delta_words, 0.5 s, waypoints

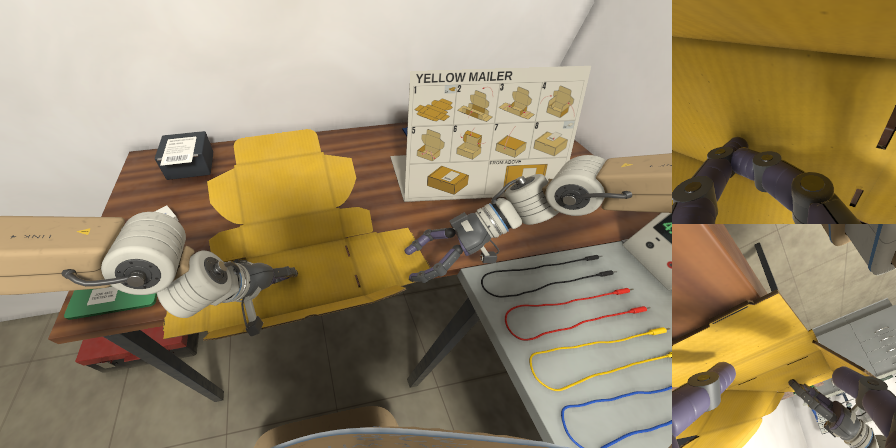R 157 506 327, -77 62 -14, -10 -34 -93, 70, tips 0 -43 146, 0 43 146. L -124 537 304, 24 83 50, -90 38 -20, 0, tips 0 -28 136, 0 -36 156. Base. Camera 1407, 0 76 65, 100 0 0

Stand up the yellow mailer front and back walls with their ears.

R left 12 down 16 away 34 tipaway 20 ccw 19 tipright 2 open 1t500500500i500500500 L left 1 down 13 near 7 tipnear 2 cw 1 tipleft 2t500496497i500532494 B500500500
